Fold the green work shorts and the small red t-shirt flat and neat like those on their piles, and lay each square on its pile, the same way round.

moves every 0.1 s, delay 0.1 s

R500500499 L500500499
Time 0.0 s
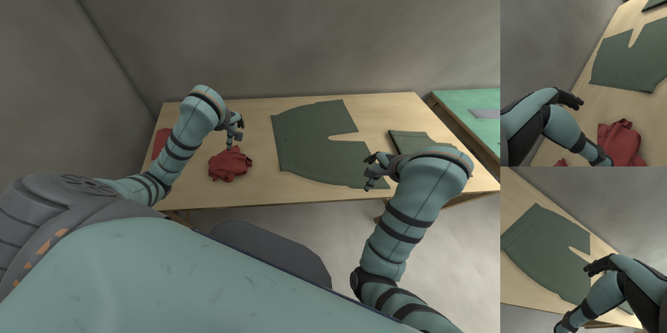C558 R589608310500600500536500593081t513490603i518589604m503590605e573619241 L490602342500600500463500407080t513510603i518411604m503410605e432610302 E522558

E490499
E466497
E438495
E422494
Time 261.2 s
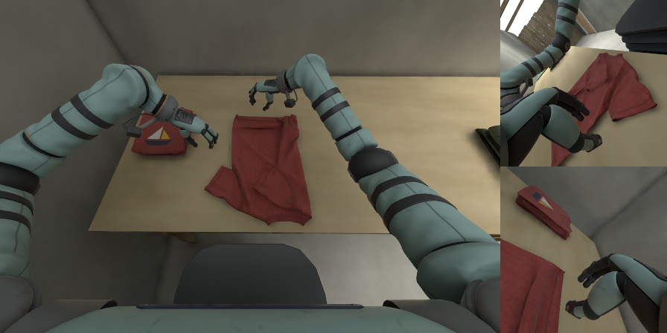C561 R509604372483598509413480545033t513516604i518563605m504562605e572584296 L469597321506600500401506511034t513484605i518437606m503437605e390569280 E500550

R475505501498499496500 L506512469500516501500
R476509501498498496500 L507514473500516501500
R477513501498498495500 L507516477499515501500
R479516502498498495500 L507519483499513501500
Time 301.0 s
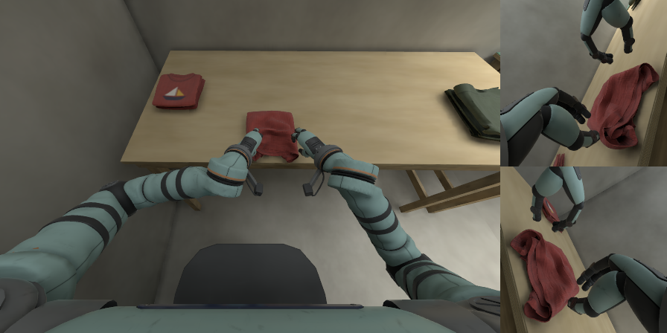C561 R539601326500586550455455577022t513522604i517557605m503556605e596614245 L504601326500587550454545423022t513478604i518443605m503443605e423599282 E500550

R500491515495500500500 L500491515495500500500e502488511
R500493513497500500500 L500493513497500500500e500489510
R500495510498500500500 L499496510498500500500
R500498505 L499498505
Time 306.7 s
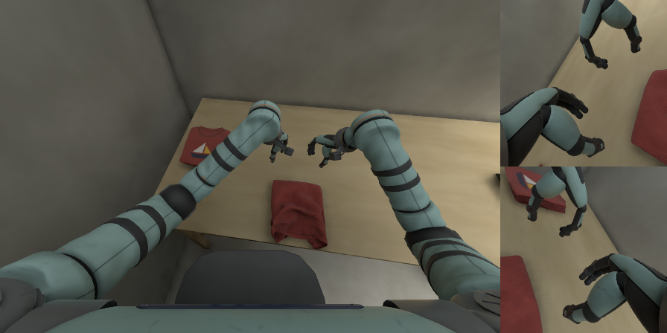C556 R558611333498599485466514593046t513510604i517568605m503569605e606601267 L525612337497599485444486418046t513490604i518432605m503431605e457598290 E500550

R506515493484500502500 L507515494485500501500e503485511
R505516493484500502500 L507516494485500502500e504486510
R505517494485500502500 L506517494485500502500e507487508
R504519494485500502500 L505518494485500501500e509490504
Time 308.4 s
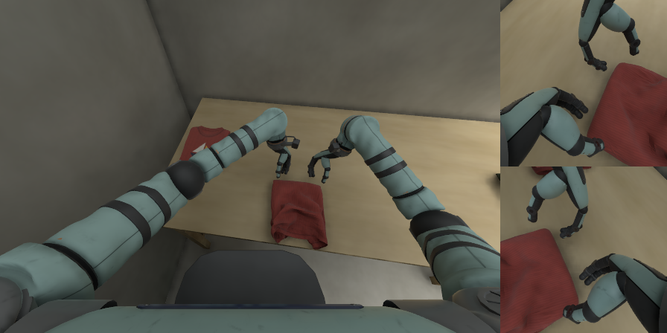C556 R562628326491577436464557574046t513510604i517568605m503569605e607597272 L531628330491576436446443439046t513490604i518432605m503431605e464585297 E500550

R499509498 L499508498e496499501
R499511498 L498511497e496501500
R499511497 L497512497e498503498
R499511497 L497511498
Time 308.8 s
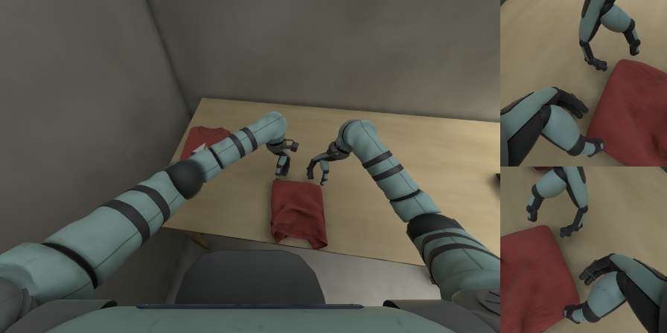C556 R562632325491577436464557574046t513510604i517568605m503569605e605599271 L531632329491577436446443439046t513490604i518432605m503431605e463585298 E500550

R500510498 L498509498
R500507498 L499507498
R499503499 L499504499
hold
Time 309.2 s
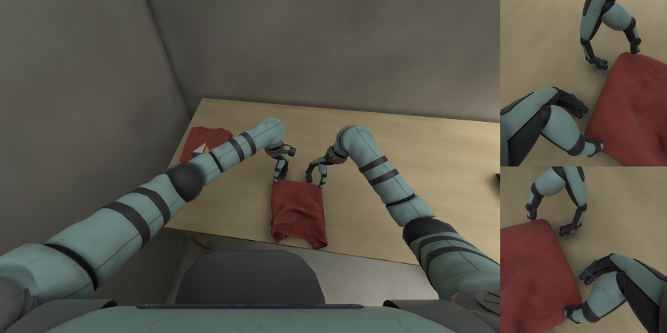C556 R562637324491577436464557574046t513510604i517568605m503569605e604601269 L530636329491576436446443439046t513490604i518432605m503431605e463587297 E500550

R499500499
hold
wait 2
R500501498t500506500i500495500m500495500 L499501498t500494500i500505500m500505500
R499501497 L499502496
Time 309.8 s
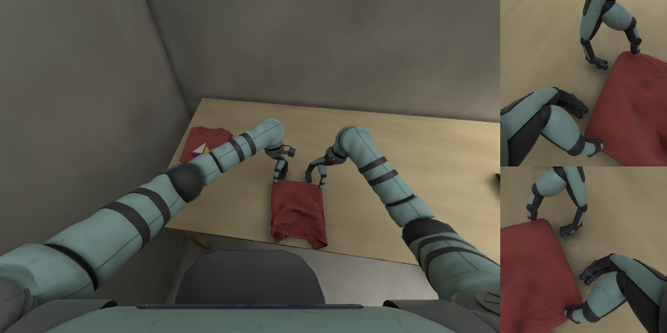C556 R562637324491577436464557574046t513510604i517568605m503569605e604601269 L530637329491576436446443439046t513490604i518432605m503431605e463587297 E500550

R499501497m500495500 L499502496i500505500m500505500
R499502496t500504500i500496500m500495500 L499501497t500496500i500505500m500505500
R499502496t500504500i500496500m500495500 L499501497t500496500i500505500m500505500
R499502496i500496500m500495500 L499502496i500505500m500505500
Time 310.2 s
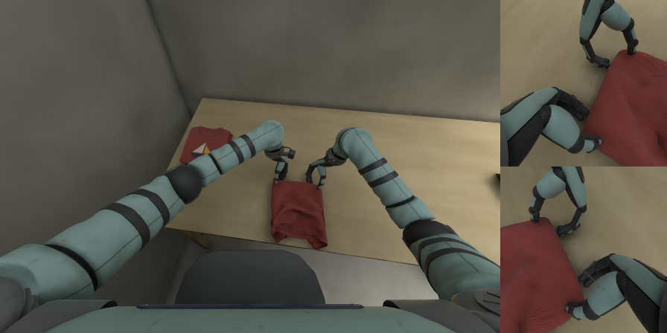C556 R562637323491577436464557574034t513516604i517563605m503563605e604602268 L530637328491576436446443439034t513484604i518437605m503437605e462588296 E500550

R499502497t500504500i500496500m500495500 L499502496t500496500i500505500m500505500
R499501497t500504500i500496500m500495500 L499502497t500496500i500505500m500505500
R499501496t500504500i500496500m500495500 L499502497i500505500m500505500
R499502496t500504500i500496500m500495500 L499501496t500496500i500505500m500505500
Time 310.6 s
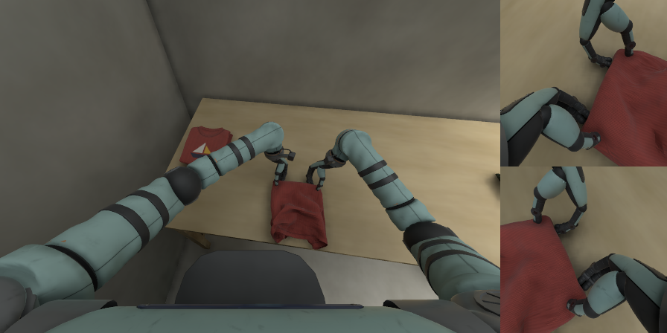C556 R562638322491577436464557574024t513520604i517558605m503556605e604602267 L530638326491577436446443439023t513480604i518444605m503444605e461589296 E500550

R499502497t500504500i501496500m500495500 L499501496t499496500i500506500m500505500
R499501497t500504500i501496500m500494500 L499502497t499496500i500506500m500505500
R499501496t500504500i500496500m500494500 L499502497t500496500i500506500m500505500
R499502496t500504500i500496500m500494500 L499502496t500495500i500507500m500505500
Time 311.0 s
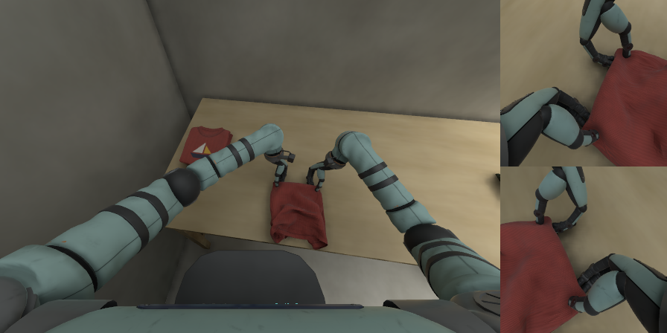C556 R561639321491577436464557574015t513524604i518553605m503550606e605603266 L529639325491577436446443439014t513476605i518449606m503450605e461590295 E500550

R499502496t500505500i500496500m500494499 L499502496t500495500i500507500m500505500
R499501497t500505500i500496500m500494499 L499501496t500495500i500508499m500506500
R500501498t500505500i500495500m500494500 Lt500494500i500508498m500506500
Rt499506500i500495500m500494500 Lt500493499m500506499
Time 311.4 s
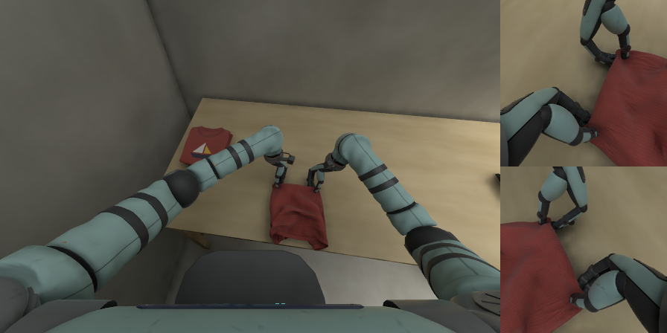C556 R561640320491577436464557574006t513528605i518549605m503544606e605603265 L529640324491577436446443439005t513473605i518456606m503455606e460591295 E500550

Rt499507499i500494500 Lt501489497i499507497m500504498
Rt499504499i500493499 Lt502474490i497516493m501509495
Ri500492498 Lt504463481i496523487m501513492
Rt500512496i499493497m501494497 Lt505460478i496525485m501514491
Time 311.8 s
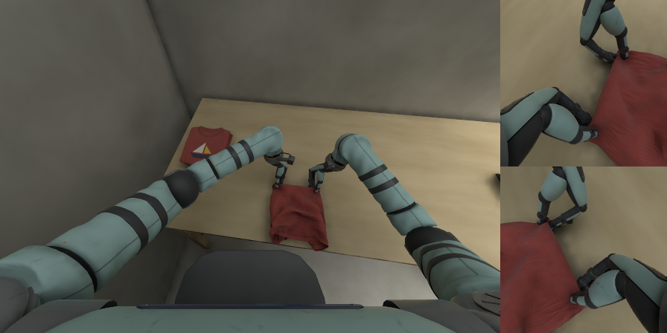C556 R561640320491577436464557574003t513528606i518545606m503541607e605603265 L529640324491576436446443439002t513473606i518459605m503458606e460591295 E500550

Rt502527490i498486494m502490495
Rt504538481i497478488m502486491
Rt505541478i498475486m503485491
hold
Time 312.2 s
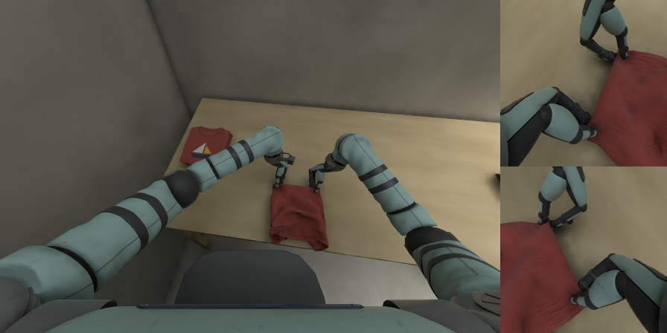C556 R561640320491577436464557574001t512529606i515543606m501540607e605603265 L529639324491576436446443439001t513472605i518458605m504458606e460591295 E500550

hold
Rm502485490
R499499499t505540477 L499500499
R499495498502500500500e500501498 L499495498502500500500
R499489497503500499500m502484490e503500497 L499489497503500499500
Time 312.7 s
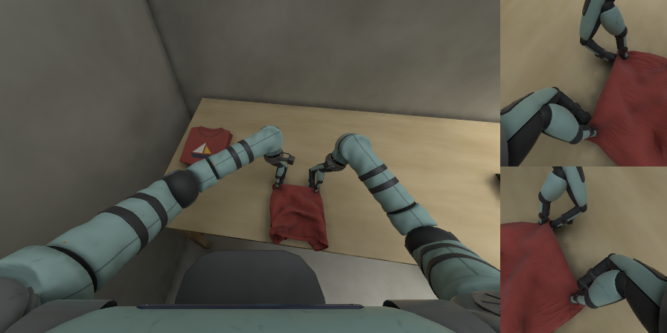C556 R561639320491577437464557574001t513529606i518543606m503541607e605603265 L529639324491577436446443438001t513471605i518458606m504458606e460591295 E500550

R499483496504500499500 L499483496505500499500
R499478495506500499500 L499478496506500499500
R500475495507500499500 L499475496506500499500
R499473496507500499500 L499473496507500499500
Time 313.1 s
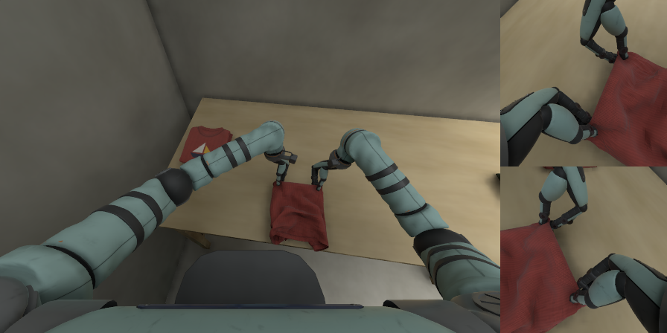C556 R561631318493582443465551578000t513529606i518543606m503542607e608601264 L529631323492582443445449434001t513471605i518458606m504458606e456591296 E500550

R499472498508500499500e508492499 L499473497508500499500
R500472498509500499500 L499473498509500499500
R500473498510500499500 L498472498510500498500
R500473498510500499500 L499472498510500498500e490486510
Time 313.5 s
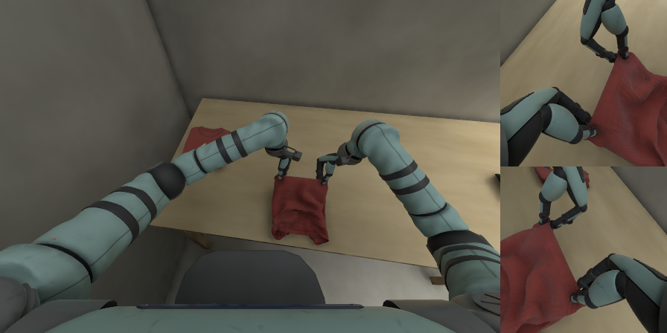C556 R561619318494589455466541585000t513530606i518544606m503542607e613598263 L529619322494589455445459427001t513471605i518458606m504458606e451588299 E500550

R500473497510500499500 L499472498510500499500e490479513
R500473498510500499500 L498472498510500499500e492481511
R500472499509500499500 L498472499509500499500
R499472499509500499500e506488506 L499472500509500499500
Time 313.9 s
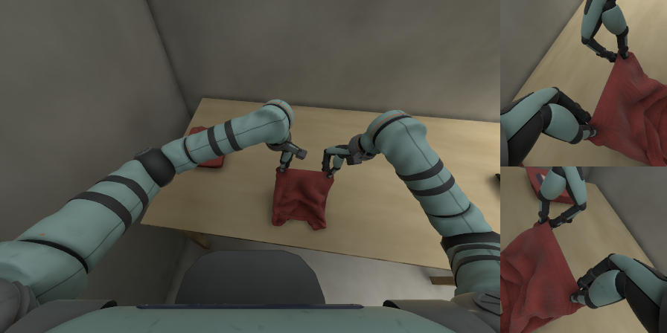C556 R561607318496595470466527590000t513530605i518544606m503542608e616593263 L529606322496595469444473422001t513471605i518457606m504458606e447580303 E500550

R499472501509500498500e504489507 L499472501509501499500
R499472503509500498500t505539478e504487508 L498472502509501499500
R498472504509500499500e504487509 L498473503509500498500
R498474504509500499500e502489509 L497474505509500498500
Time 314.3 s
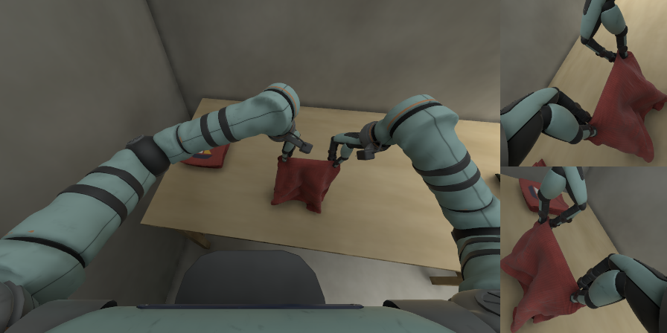C556 R561594320498599484467515593000t513530605i518544606m503542608e619587266 L528594324498599483443485419001t513471605i518457606m504458606e446574306 E500550

R498476505509500499500 L497476506509500499500
R496478506508500499500 L496478506509500499500
R493480508507500499500 L492480507508500499500
R490481510507500499500 L489481510507500499500
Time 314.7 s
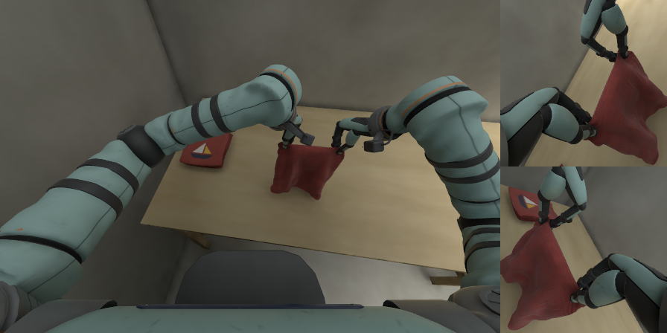C556 R560584323499600496467503594000t513530605i518544606m503542608e620582270 L527584327500600497443497418001t513471605i518457606m504458606e445568308 E500550

R486482512508500499500e489495520 L486482513507500499500
R483483513507500499500e486496522 L483483514507500499500
R482485514507500499500 L481485514506500499500
R483487514507500499500 L482487513506500499500
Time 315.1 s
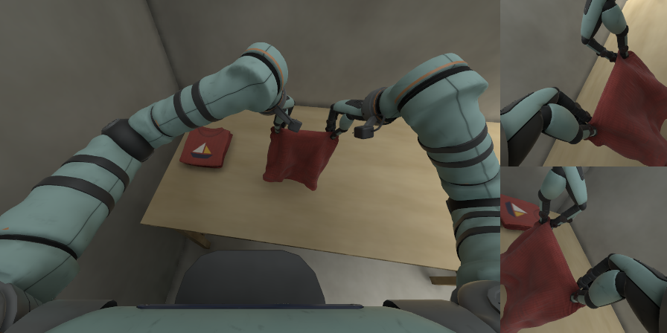C556 R554576329501600507467494594000t513530605i518544606m503542608e616578279 L521575334501600507443507418001t513470605i518457606m504457606e440565309 E500550

R485491511505500500500 L485492511505500499500t505463479
R489494508503500500500 L489494508504500500500
R494497504502500500500 L494497504
hold
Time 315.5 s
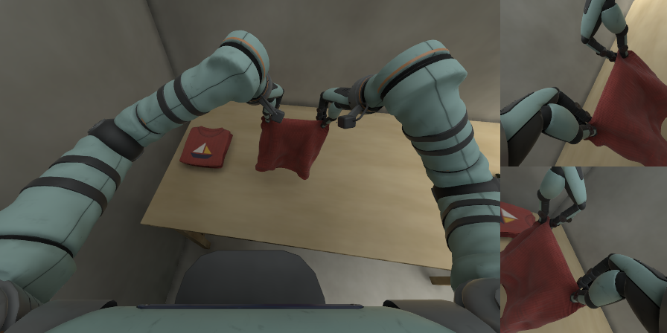C556 R548572335502599513467488594000t513530605i518544606m503543608e610576286 L515572339502599514443512419000t513470605i518457606m504457606e434564308 E500550

hold
hold
hold
hold
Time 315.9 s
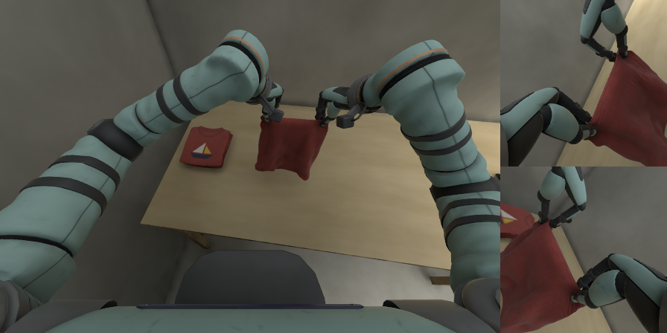C556 R548572335502599514467488594000t513530605i518544606m503543608e610576286 L515572339502599514443512419000t513470605i518457606m504457606e434564309 E500550

hold
hold
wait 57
L498500500
R496499503501500500500 L495499503501500499500
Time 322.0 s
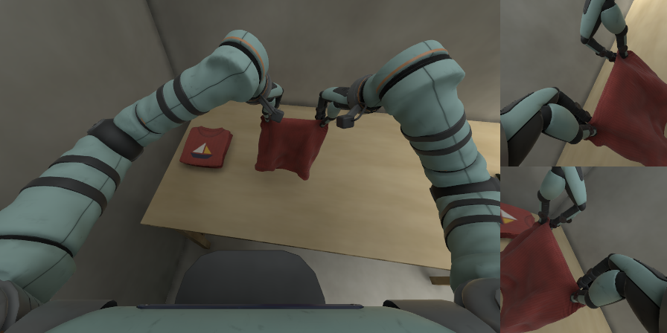C556 R548572335502599514467488594000t513530605i518544606m503543608e610577286 L515572339502599514443512419000t513470605i518457606m504457606e434564308 E500550

R492499508502500499500 L492499508502499499500
R488499513503500499500 L487499513503498499500
R484498517504499500500e479508512 L483498517504498499500
R482498519505499499500e476509513 L481498519504498499500
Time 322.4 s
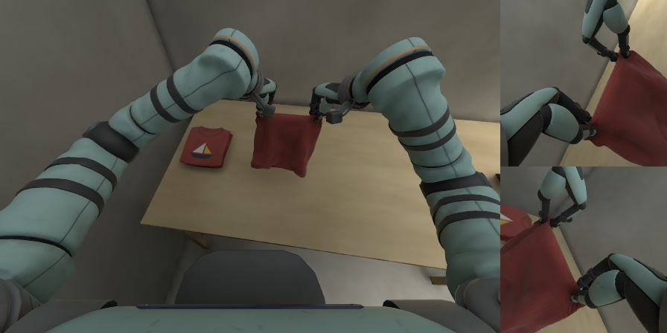C556 R544571340502599517467485593000t513530605i518544606m503543608e606577289 L511571344503599517445516418000t513470605i518457606m504457606e431565308 E500550

R480498520505500499500e476506513 L480498520504498499500
R479499520505500500500e476505512 L480499520505498499500
R479499520505500499500e477504511 L479499520505498499500
R480499520505500499500 L479500520505498499500
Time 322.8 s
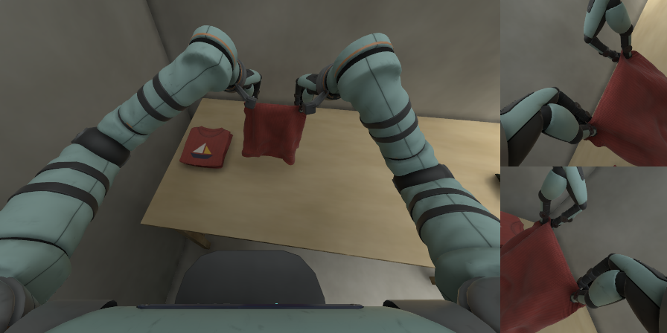C556 R535571349503597523466479592000t513530605i518544606m503543608e596580295 L502571354504597523447522418001t513470605i518457606m504457606e426567306 E500550

R479498519505500500500 L479499520505498499500
R479499519506500500500 L479499519505497499500
R478499519506499499500 L478499518505497499500
R478499518505499499500 L478500518504498498500
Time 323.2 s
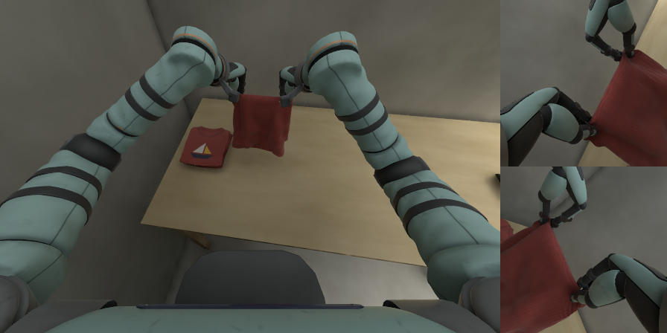C556 R526570359504595530466473590000t513530605i518544606m503543608e586580299 L493570363504595530451528418001t513470605i518457606m504457606e420569304 E500550

R478499518505500500500 L478500518504498498500
R478500518505500500500 L478499518505498499500
R478500518506499499500 L478500517505498499500
R478500517506499499500 L478500517505497499500
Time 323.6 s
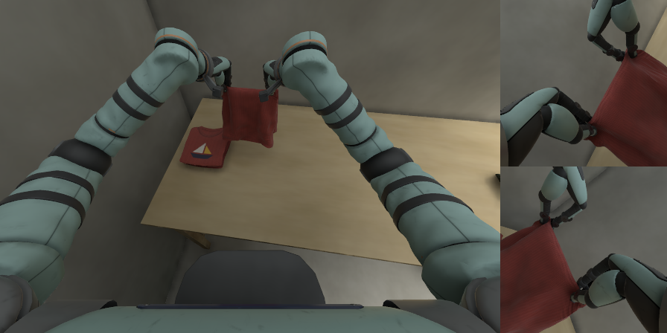C556 R516570368505593536465468588000t513531605i518544606m503543608e578578303 L483570372505593536454535418000t513470605i518457606m504457606e415571301 E500550

R478500517505500500500 L478500517504497499500
R476499517504500500500 L477500517504498499500
R475500517504499500500 L475500517504498498500
R475500517504499500500 L474501517503497498500
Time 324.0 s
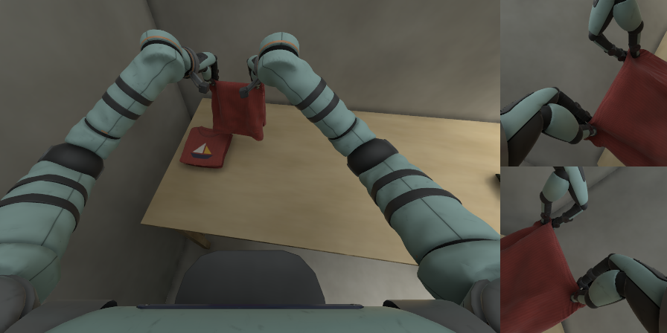C556 R506570376506591542464463586000t513531605i518544606m503543608e570575306 L473570380506591542458540419000t513470605i518457606m504457606e411571299 E500550

R475500517503499499500 L474501517503497499500
R474501517503499499500 L475500517503497499500
R474501517504499500500 L475501516503497498500
R475501516504499500500 L475502515503498498500
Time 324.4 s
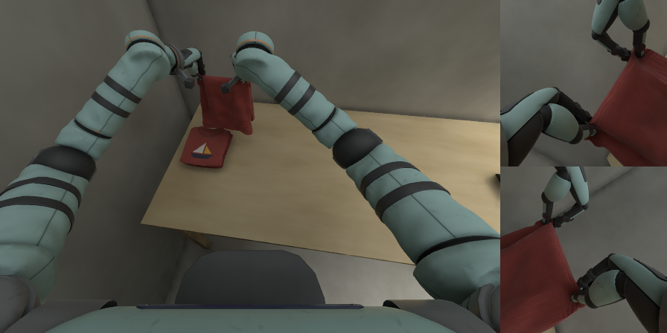C556 R494571384507589545462460584000t513531605i518544606m503543608e560569308 L461571389506589546462544419000t513470605i518457606m504457606e408571297 E500550

R476501515504499500500 L475502515503498498500
R477502513504499499500 L477502513503497498500
R479503512503499499500 L479503511503497499500
R482506510503499500500 L482506509504498499500
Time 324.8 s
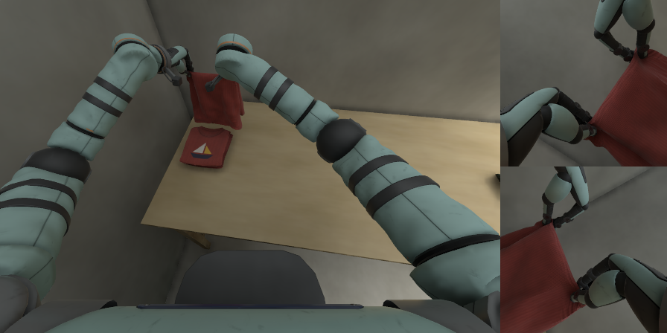C556 R483572391508586550461457581000t513531605i518544606m503543608e549564308 L450572395507587549467549419000t513470605i518457606m504457606e405571296 E500550

R485510507504499500500 L485510508504499499500
R490512504504500500500 L489512505503499500500
R493512503 L493512502502500500500
R497508501 L497507501
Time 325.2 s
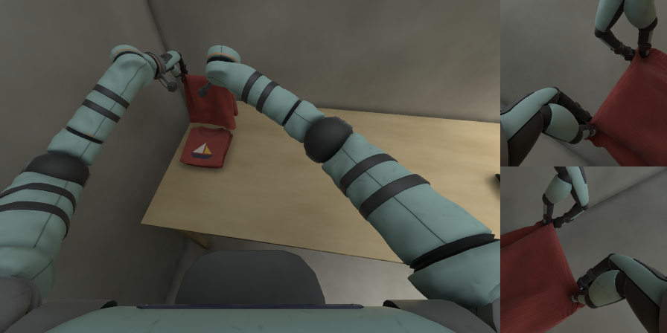C556 R477576395508584554460453579000t513531605i518544606m503543608e541562307 L444576399507584553468553421000t513470605i518457606m504457606e404573294 E500550

hold
hold
hold
hold
L501500498
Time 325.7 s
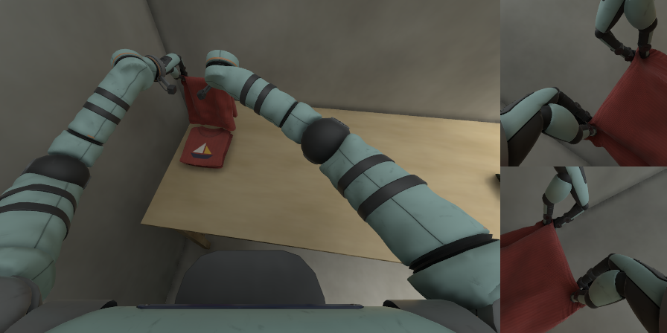C556 R476577395508584554460453579000t513531605i518544606m503543608e540562307 L443577399508584554468553422000t513470605i518457606m504457606e404574294 E500550

R502499499 L502499498
hold
hold
R501500498
hold
